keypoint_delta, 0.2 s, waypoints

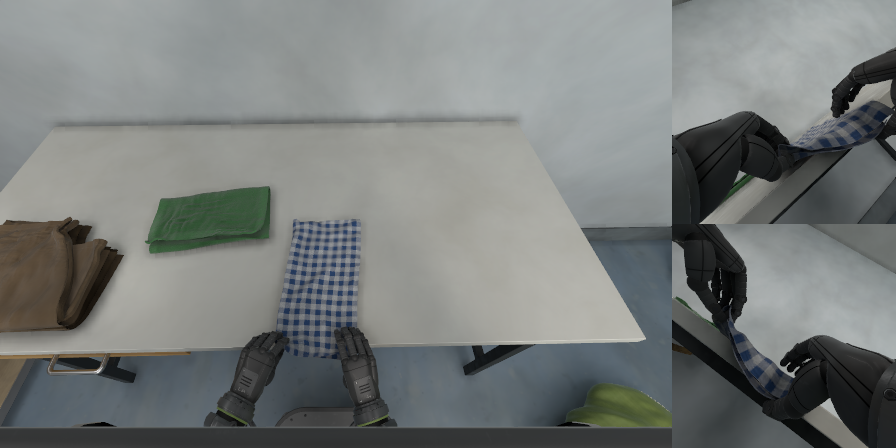R 12 659 163, -28 52 81, -12 -85 51, 50, tips 13 9 105, 17 72 105, 3 72 105, -11 71 102, -23 72 92. L -107 635 157, 33 64 69, -20 77 -61, 0, tips 14 -38 101, 18 -50 105, 3 -50 105, -11 -45 102, -23 -47 92. Base. Head 0 54. Camera 1454, 0 81 58, 100 0 0

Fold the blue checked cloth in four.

R501496497499498500500507497t500502500i500499500m500499500r500495500l499498500 L500500500t500489495i499511496m500504499r500500500l500500500 B500500500
